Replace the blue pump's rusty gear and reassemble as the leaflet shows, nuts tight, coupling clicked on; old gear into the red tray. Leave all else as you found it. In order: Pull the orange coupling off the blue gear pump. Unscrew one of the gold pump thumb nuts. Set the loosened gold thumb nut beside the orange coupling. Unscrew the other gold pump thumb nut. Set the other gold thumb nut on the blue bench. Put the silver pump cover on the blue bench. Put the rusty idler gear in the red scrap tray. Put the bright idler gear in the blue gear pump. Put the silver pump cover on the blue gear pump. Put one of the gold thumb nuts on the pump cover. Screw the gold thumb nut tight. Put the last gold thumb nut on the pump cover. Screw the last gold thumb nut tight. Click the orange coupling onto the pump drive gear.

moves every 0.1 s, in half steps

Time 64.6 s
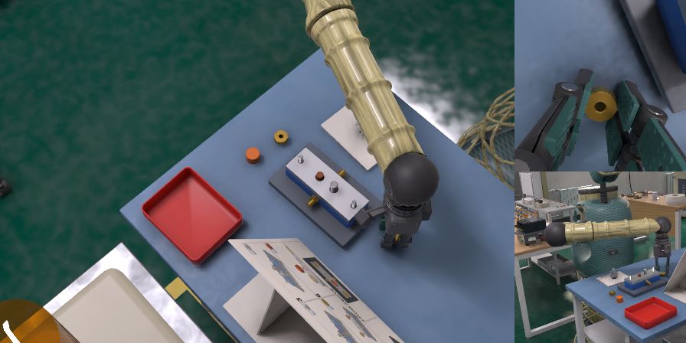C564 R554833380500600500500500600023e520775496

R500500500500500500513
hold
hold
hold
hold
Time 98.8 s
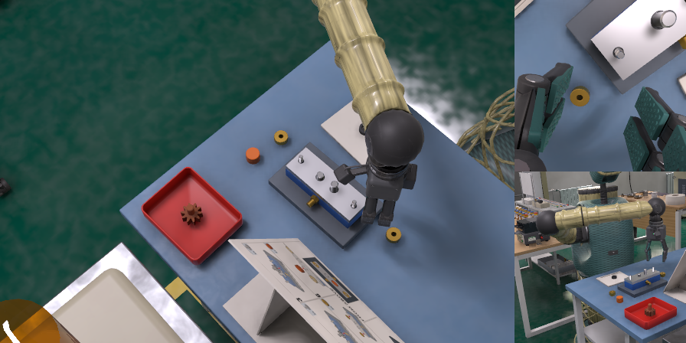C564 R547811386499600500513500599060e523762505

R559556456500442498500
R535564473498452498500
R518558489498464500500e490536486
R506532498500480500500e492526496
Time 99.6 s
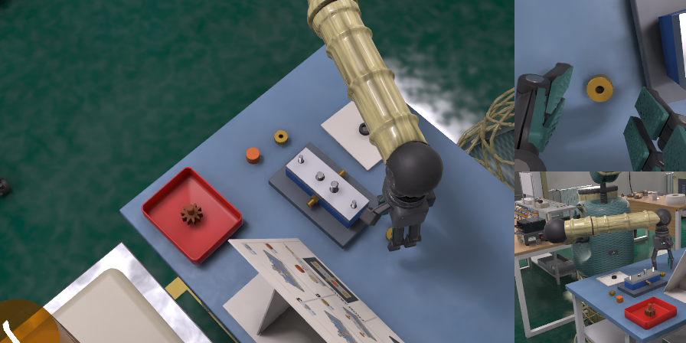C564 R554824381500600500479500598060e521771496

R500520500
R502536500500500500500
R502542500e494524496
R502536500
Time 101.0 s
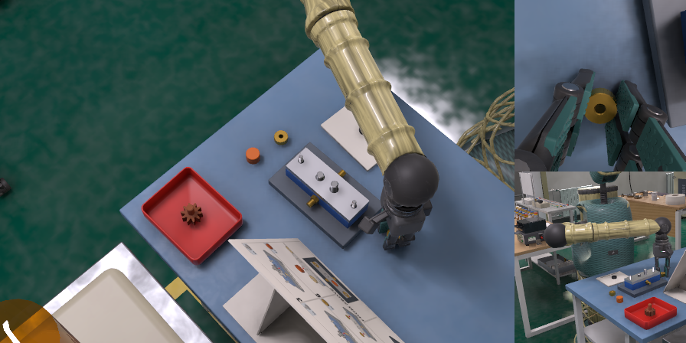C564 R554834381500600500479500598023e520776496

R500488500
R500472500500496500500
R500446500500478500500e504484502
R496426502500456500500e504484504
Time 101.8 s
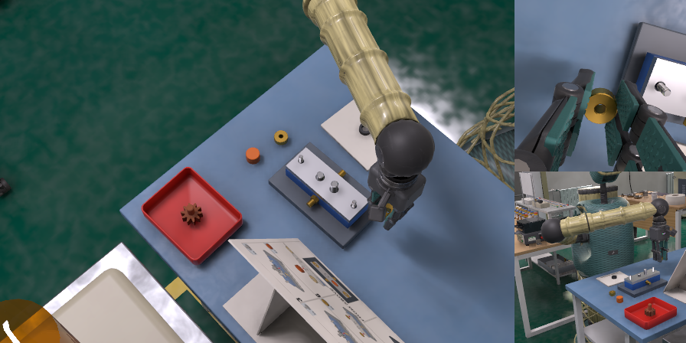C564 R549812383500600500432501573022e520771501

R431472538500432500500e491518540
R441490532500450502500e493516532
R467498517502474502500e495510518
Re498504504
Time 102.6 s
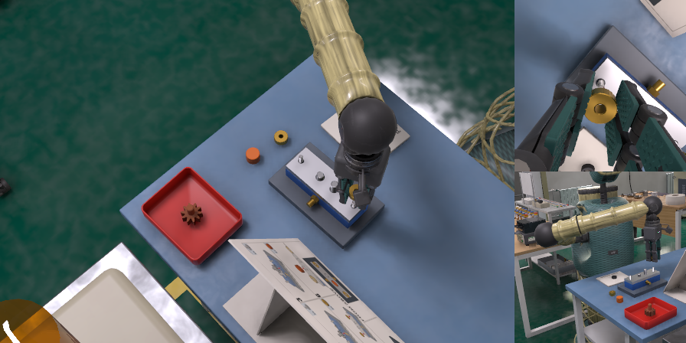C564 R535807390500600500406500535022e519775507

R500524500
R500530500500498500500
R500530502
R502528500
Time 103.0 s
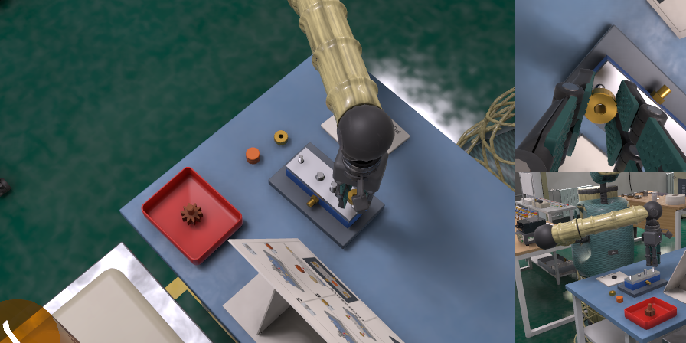C564 R534812391500600500406500535022e518777508

R502526500e496518502
R500524500e496518502
R500522500e498512500
R500512500e498508502
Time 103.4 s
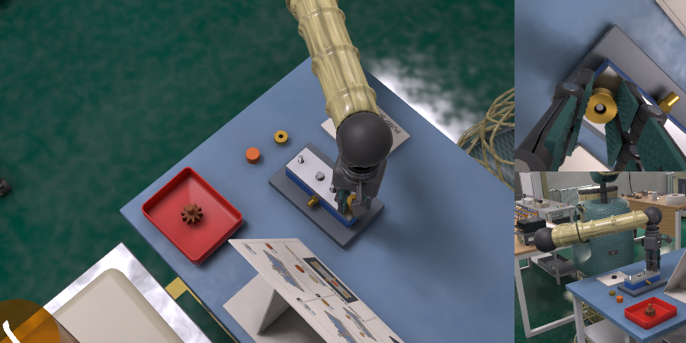C564 R534818391500600500406500535023e517780509

hold
hold
hold
R500504500500544500500e502492502
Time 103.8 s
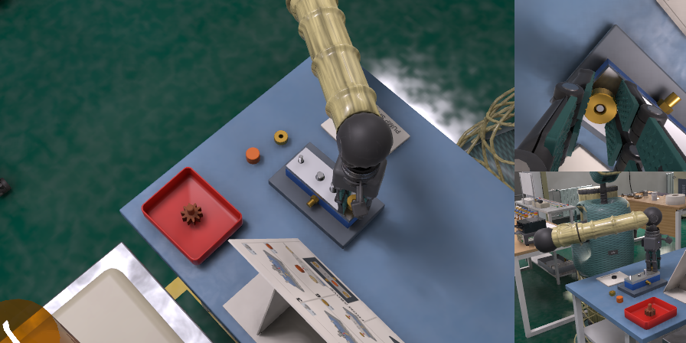C564 R535818391500600500406500535022e517781509

R500504500500588500500e504482506
R500504500500604500500
R500504500502606500500e506474504
R500504500502606500500e506478502
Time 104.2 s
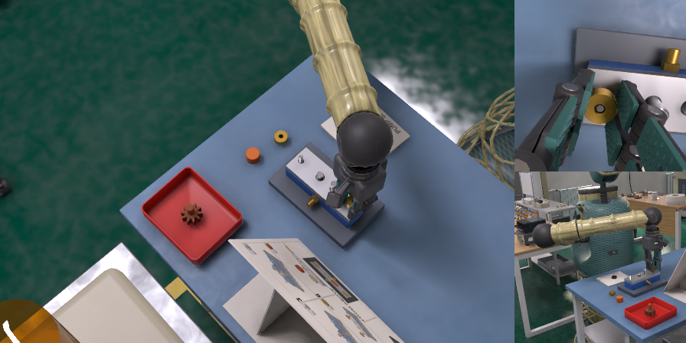C564 R535818391500600500452500588022e518775510

R500504500500604500500e506478504
R500504500500604500500
R500504500502606500500e508472502
R500504500502606500500
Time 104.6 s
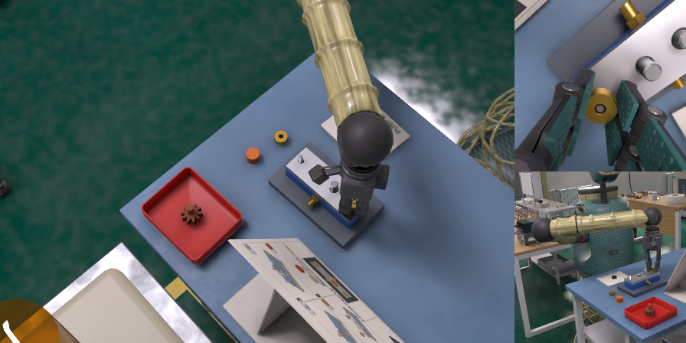C564 R535818391500600499529501596022e520769510

R500504500502606500500e510470500
R500504500502606500500
R500504500502604500500e512468500
R500504500502604500500e510474500
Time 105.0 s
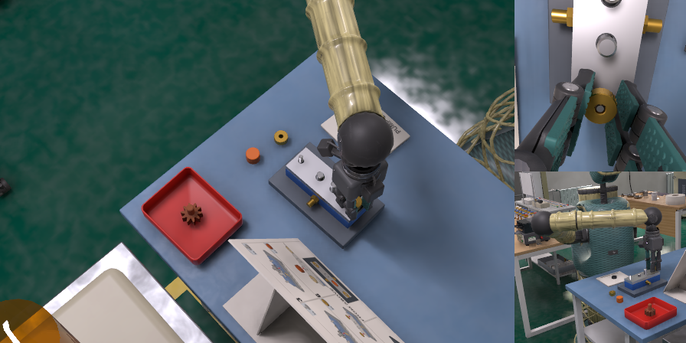C564 R535818391500600500588500547022e522762511

R500504500500606500500
R500504500502606500500e514464498
R500504500502604500500
R500504500500604500500e516464498
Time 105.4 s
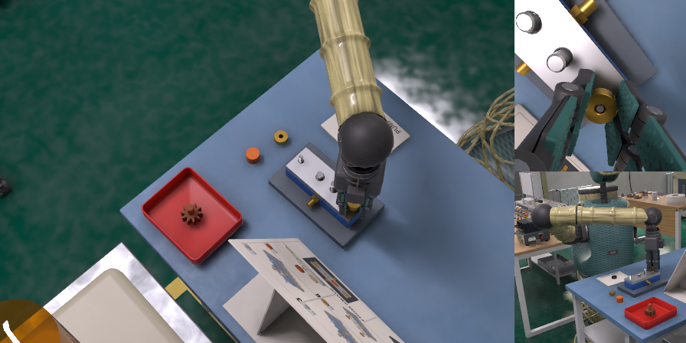C564 R535818391500600500598500479022e526754511

R500504500500606500500
R500504500502606498500e520462495
R500504500502606500500e520464495
R500504500500608500500
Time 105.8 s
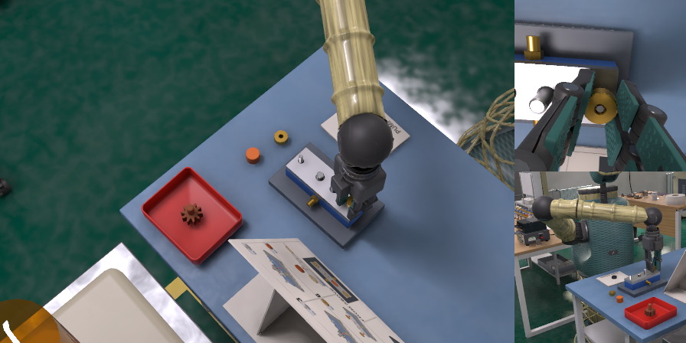C564 R535818391500600500545500411022e530746510

R500504500500610500500e526456493
R500504500502610500500e526456491
R500504500502610500500e530454489
R500504500502600500511
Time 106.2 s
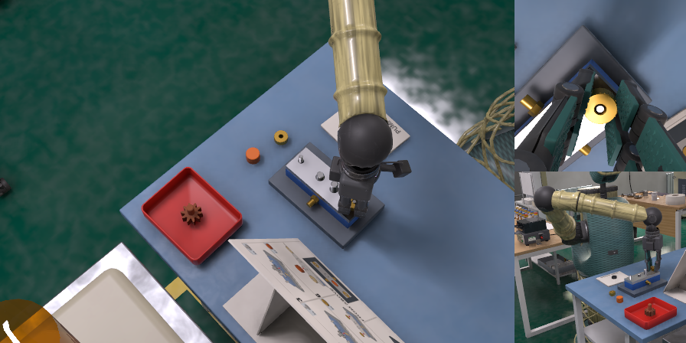C564 R535819391500600500474500403022e536736508

R500504500502560500500
R498502500500512500500e502496498
R500498500500454500500e482524509
R500498502500410500500e470542511
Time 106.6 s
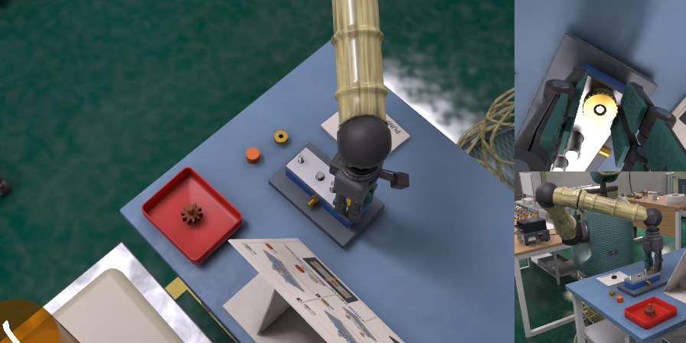C564 R535819391500600500453500412034e537734508

R500500500500392500500e468548511
R500500500500390500500e470548509
R500500500500390500500e472548507
R500500498500392500500
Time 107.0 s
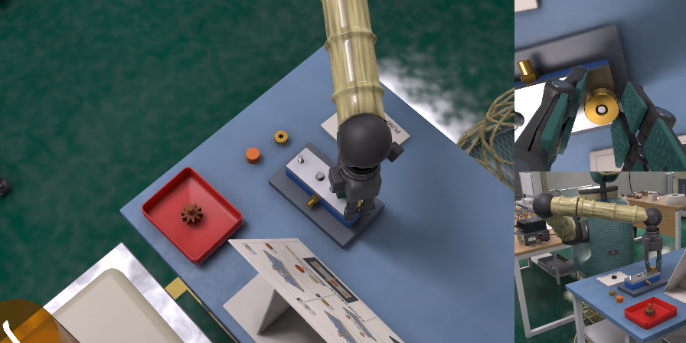C564 R534819391500600500523500403034e530745510

R502502498500394500500e478542503
R502500500500394500500e478544505
R500500500500396500500e480542503
R500500500500396500500
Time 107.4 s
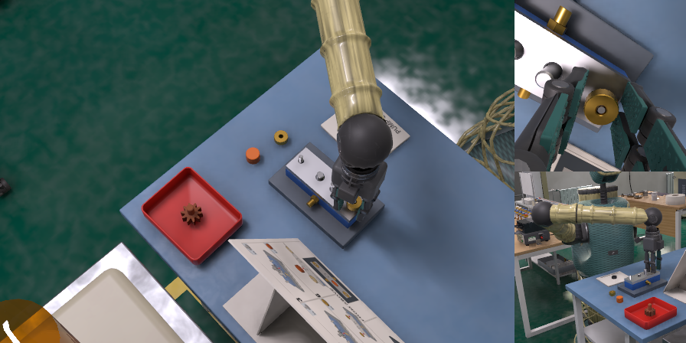C564 R534819391500600500591500458034e526754511

R502500498500396500500e484536502
R502500498500396500500e482542501
R500502500500396500500
R500500500500396500500e488532500
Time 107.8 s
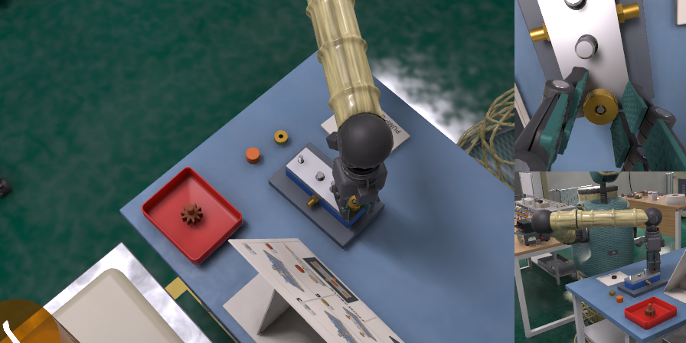C564 R534819391500600500593500535034e523761511

R502498500500396500500e486538500
R500500500500396500500
R500500500500396500500e490530498
R502500498500396500500
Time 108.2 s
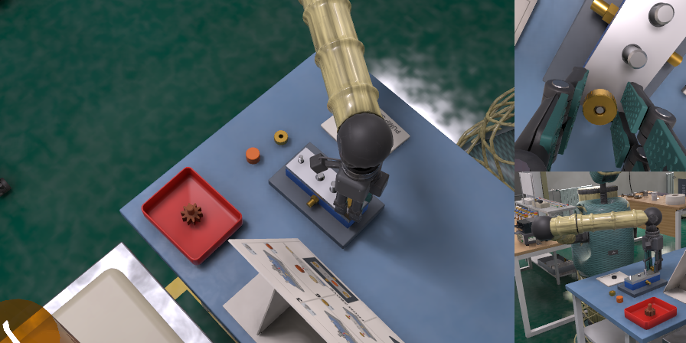C564 R535818391500600500540500592034e520769510

R500502500500396500500e490534498
R500500500500396500500
R500500500500396500500e492530498
R502498498500396500500e492530496
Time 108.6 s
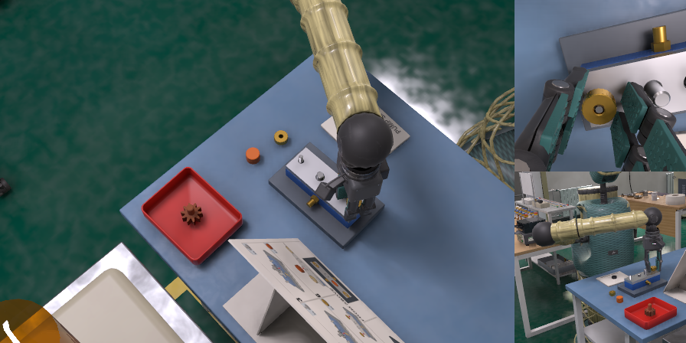C564 R535818391500600500463500593034e518775510

R500502500500396500500e494526494
R500500500500396500500e494526496
R502500500500408500483
R502500498500446500500
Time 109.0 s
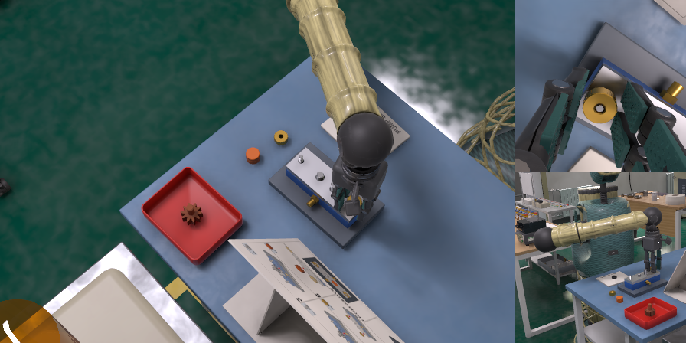C564 R534818391500600500409500542032e517780509

R500500498500482500500
hold
hold
hold
hold
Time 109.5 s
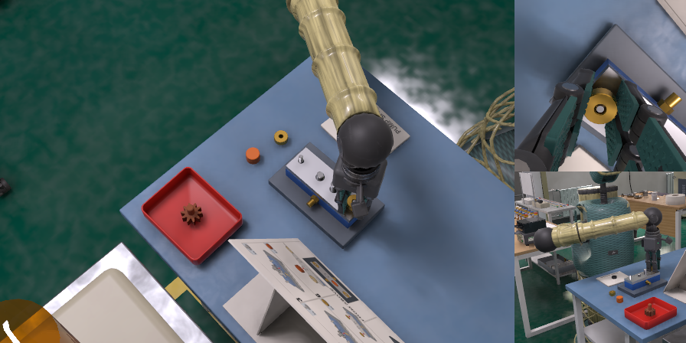C564 R535819391500600500406500535023e517780509

R500500500500544500500e500498504
R500500500500588500500
R500500500500604500500e506476504
R500500500500604500500e506478502
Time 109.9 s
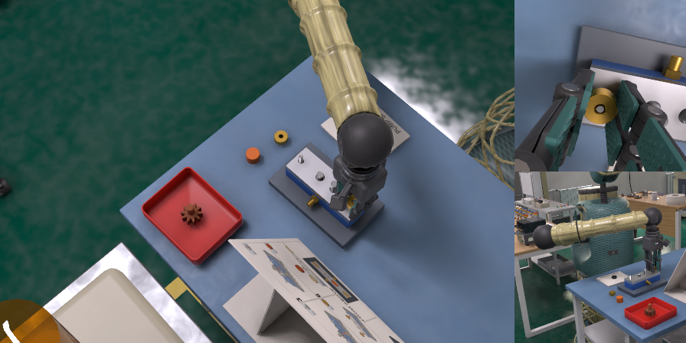C564 R535819391500600500444500583023e518777509

R500500500500604500500e506476504
R500500500500606500500e508470504
R500500500500606500500e508472502
R500500500500604500500e508472502
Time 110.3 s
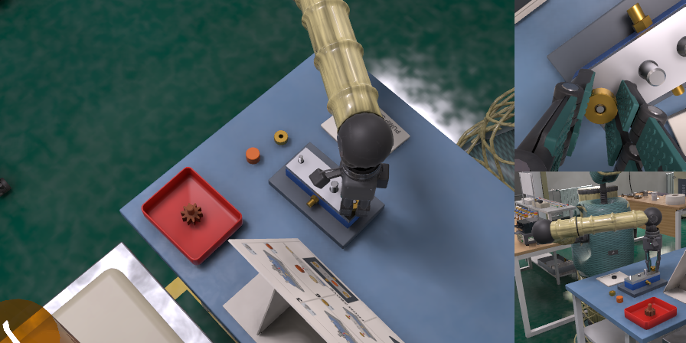C564 R535819391500600500510500599023e519772510

R500500500500604500500e510468502
R500500500502604500500e510470502
R500500500502604500500e510470500
R500500500500604500500e512468500
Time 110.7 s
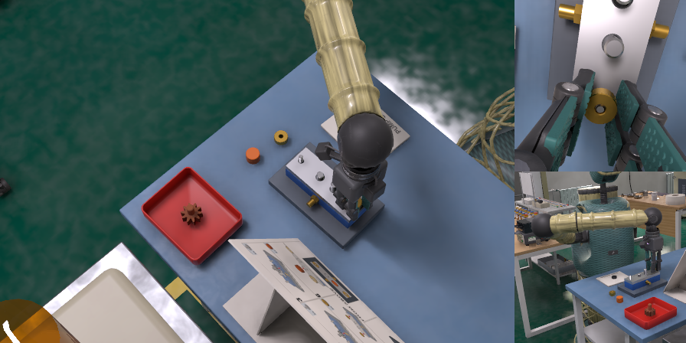C564 R535819391500600500584500555022e521765511

R500500500500604500500e512468500
R500498500502604500500
R500498500502604500500e514464498
R500498500500604500500
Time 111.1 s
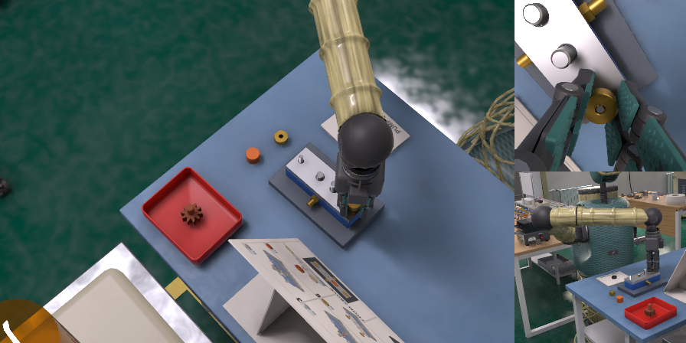C564 R535819391500600500598500479022e524757511

R500498500500604500500e516464498
R500498500502606500500
R500498500502606500500e520460497
R500498500500606500500
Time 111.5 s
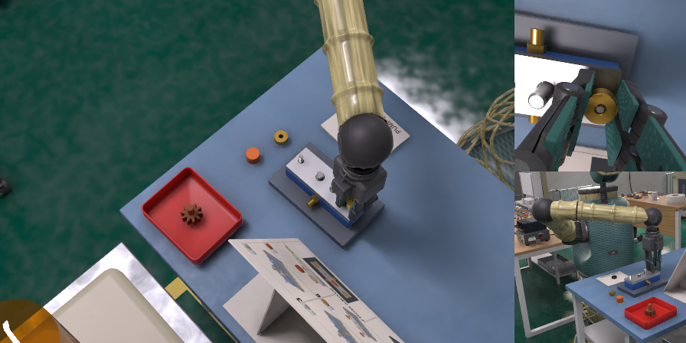C564 R535819391500600500553500415022e528749510

R500498500500608500500e524456495
R500498500502610500500e524458493
R500498500502610500500
R500498500502608500500e532450491
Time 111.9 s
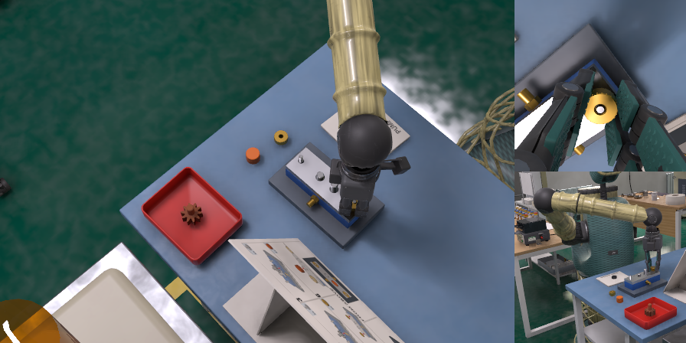C564 R535819391500600500474500404022e534739509

R500498500502598500511
R500498500502560500500e518474493
R500498500500512500500
R498500500500454500500e484522505
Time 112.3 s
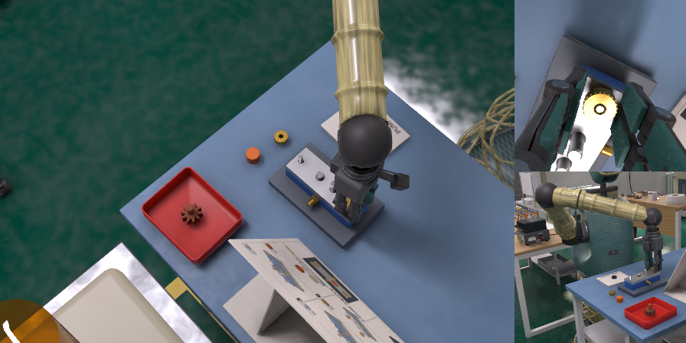C564 R534819391500600500446500416034e538734508

R500500500500410500500e472540507
R502500500500392500500e470548509
R500502500500390500500e470550507
R500500500500392500500e472548505
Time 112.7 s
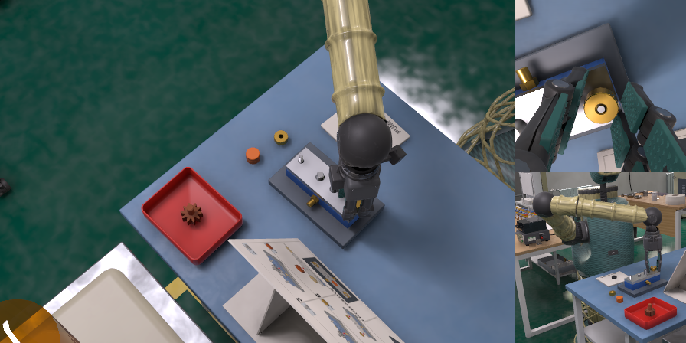C564 R534819391500600500523500403034e532743510

R500500500500392500500e476544503
R502500500500392500500e478542503
R500502500500394500500e480540501
R500502500500396500500e482538501
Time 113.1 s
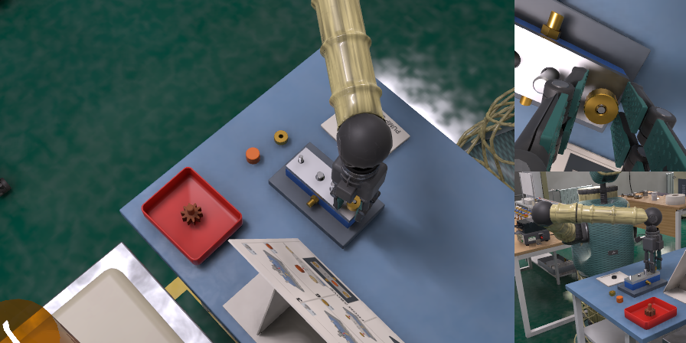C564 R534819391500600500581500442034e527752511

R502500498500396500500e482540501
R502500498500396500500
R500500500500396500500e486534500
R500500500498396500500e486536502
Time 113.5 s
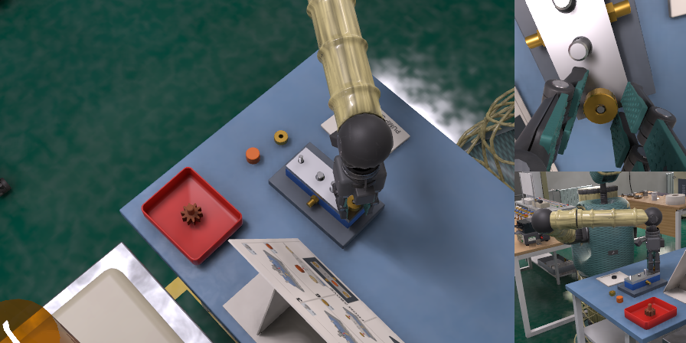C564 R535819391500600500596500526034e523760511

R500502500500396500500e486536500
R500500498500396500500e488534498
R502500498500396500500e488534498
R502500500500396500500
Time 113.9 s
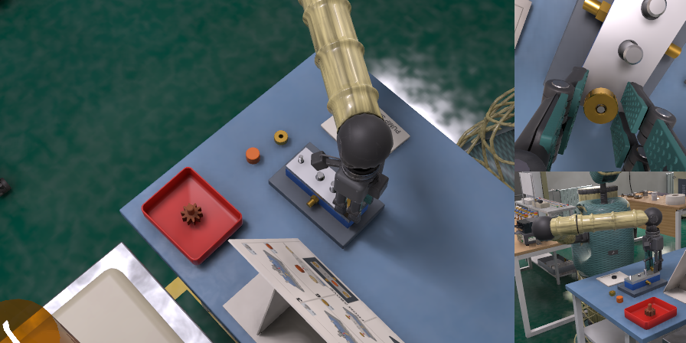C564 R535819391500600500549500587034e520768510

R500500500500396500500e490532498
R502500500500396500500
R500502500500396500500e492530498
R500500500498396500500e492530498
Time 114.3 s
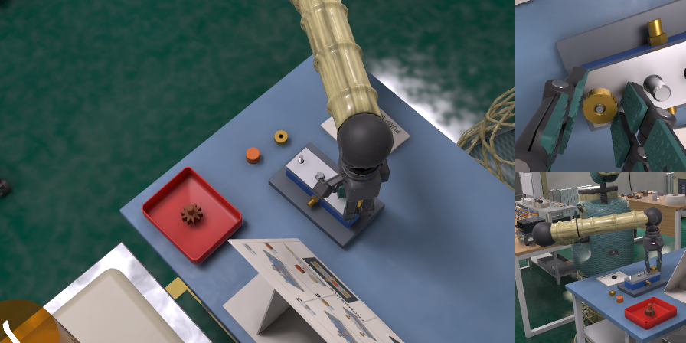C564 R535819391500600500472500596034e519774510

R500500500500396500500e492530498
R500500500500396500500
R502502498500396500500e494526496
R502500498500408500483
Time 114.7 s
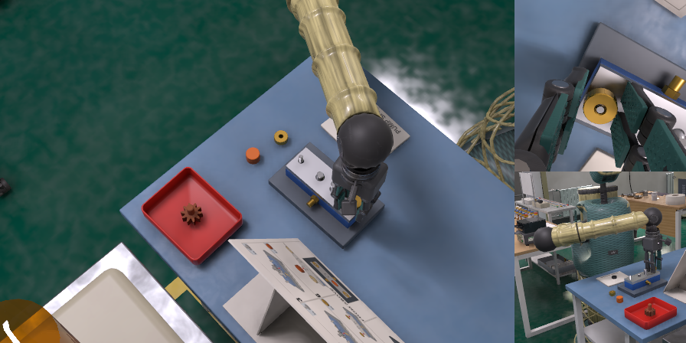C564 R535819391500600500413500549034e517780509

R500500500500446500500
R500498500500482500500e498510502
hold
hold
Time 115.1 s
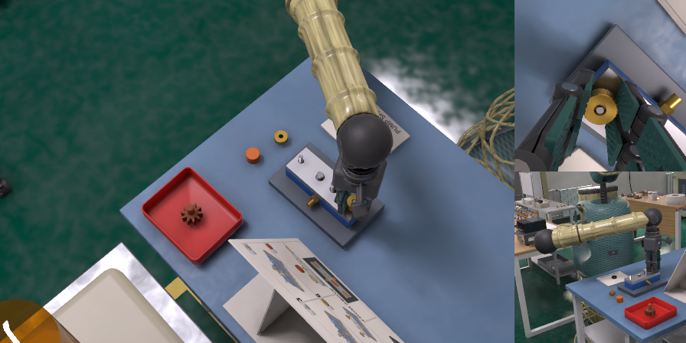C564 R535819391500600500406500535023e517782508

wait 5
R502496500
hold
hold
R500496500500544500500
R500496500500588500500e506474504
R500496500500604500500e504480506
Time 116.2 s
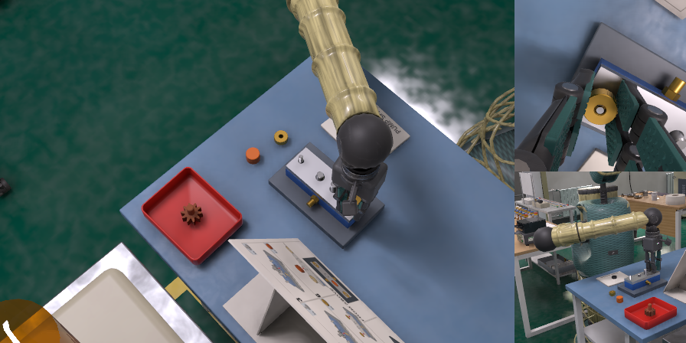C564 R535819391500600500422500563023e517779509

R500496500500604500500
R500496500500604500500e508470504
R500496500500604500500e508474502
R500496500500604500500e508472502
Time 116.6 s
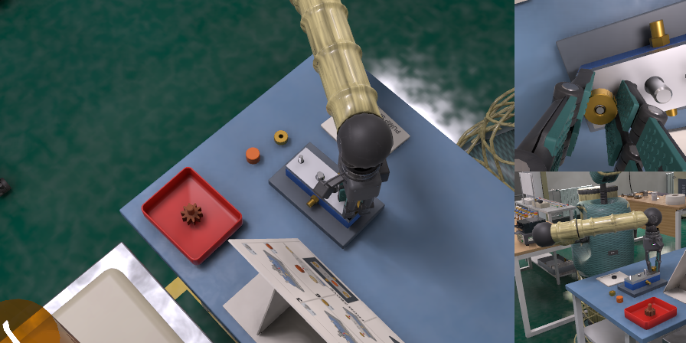C564 R535819391500600499490500599023e519774510

R500496500502604500500e508470502
R500496500502604500500e508472500
R500496500500606500500
R500496500500604500500e512464500
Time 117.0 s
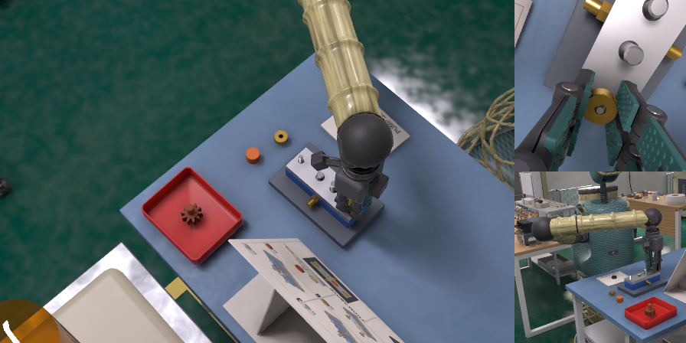C564 R535819391500600499564500577023e521767511

R500496500502604500500e512468500
R500496500502604500500e512466498
R500496500502604500500e514464498
R500496500502604500500
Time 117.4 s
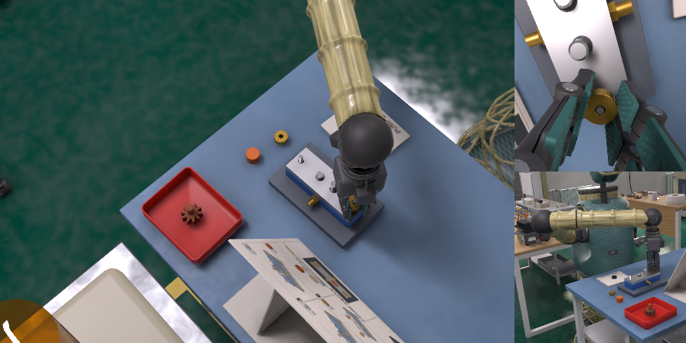C564 R535819391500600500600500509023e523760511

R500496500502604500500e516462498
R500496500500604500500
R500496500500604500500e518462497
R500496500502604500500e518462497
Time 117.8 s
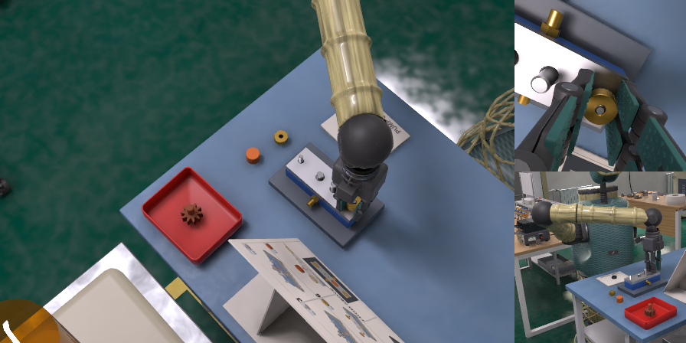C564 R535819391500600500576500435023e527752511

R500496500502604500500e520460495
R500496500500606500500
R500496500500608500500e526454495
R500496500502608500500e526456493
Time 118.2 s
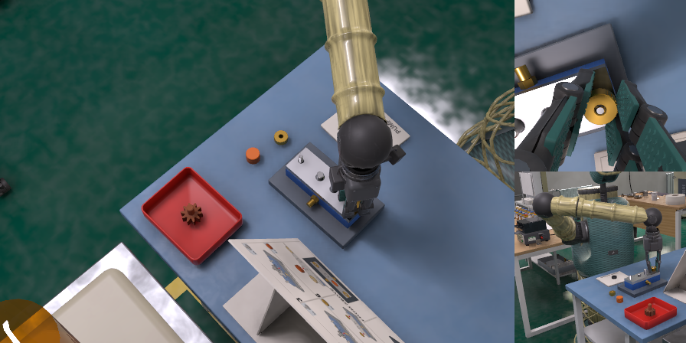C564 R535819391500600500506500400023e532743510

R500496500502608500500e530452491
R500496500502602500511e532452489
R500496500502564500500
R500496500502516500500
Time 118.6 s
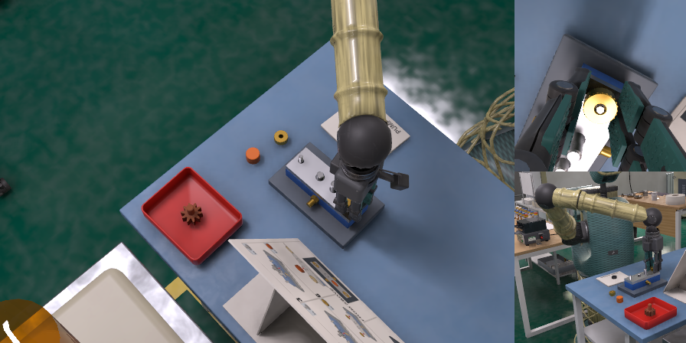C564 R535819391500600500442500419034e538734508

R500500500500460500500e486520504
R500500500500414500500e472542509
R500500500500394500500e470548509
R500500500500390500500e470548509
